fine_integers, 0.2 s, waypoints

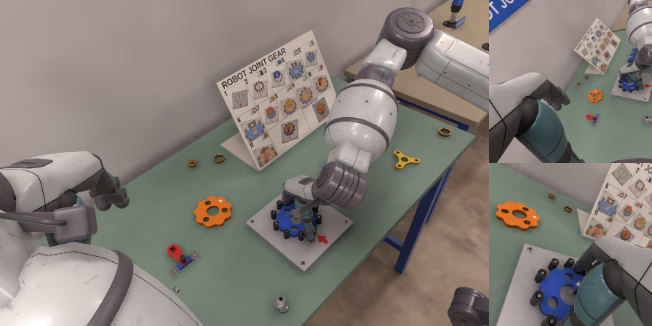R 645 117 32, 3 4 -100, 83 -56 0, 78, tips 22 -10 153, 22 124 155, 9 54 92. L 669 560 479, 0 0 -100, -61 79 0, 119, tips 21 14 152, 30 -130 154, 6 -130 154. Base. Camera 380 644 820, 45 -56 -70, -83 -55 -9
64474,11714,3215,-27491,-14686,-690,7821,2172,-972,15306,2180,12377,15456,862,5401,9240,66935,56020,47863,-10195,29690,62,11900,2141,1353,15194,2993,-12959,15360,581,-13010,15448,0,0,0

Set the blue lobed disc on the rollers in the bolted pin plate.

64382,11586,4865,-27494,-14676,-690,7209,2172,-324,15305,2181,11942,15454,864,5416,9283,66970,55984,47863,-10293,29712,5,11900,2136,1352,15193,2994,-12958,15360,581,-13010,15448,-13,-9,-1
